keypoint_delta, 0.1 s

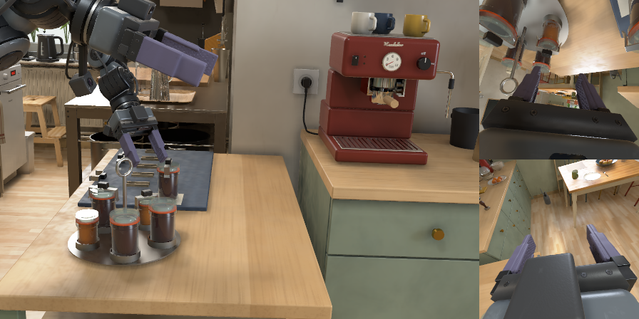R -45 75 662, 93 36 -8, -8 0 -100, 94. L -194 348 1192, 45 71 -54, 76 1 65, 63. Base. Camera 1302, 1 28 96, 100 -4 0

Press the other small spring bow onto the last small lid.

R500500500499500499499500499 L503482520491522533492521517 B500500500
